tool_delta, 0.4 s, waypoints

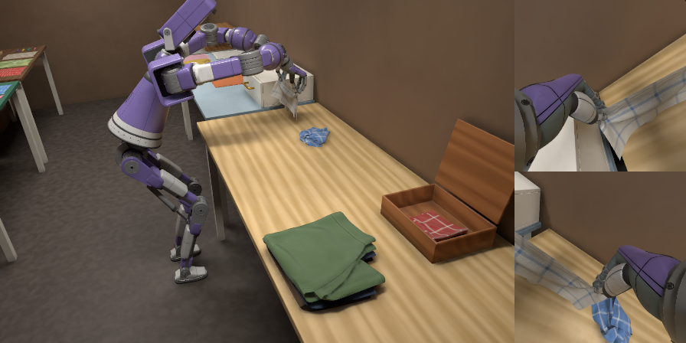R 165 631 1932, 0 100 0, 95 0 30, 0, tips 13 39 124, 21 46 124, 4 50 126, -13 47 122. L 101 632 2137, 0 100 0, -96 0 -29, 0, tips 15 -41 125, 23 -53 127, 2 -47 124, -12 -47 121. Base. Camera 820, -3 49 87, 100 5 0

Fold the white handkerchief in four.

R496494510496500500500t506533484i498483491m500490495r500501500 L503505510504499499500t504466482i496522490m502508496 B500500500
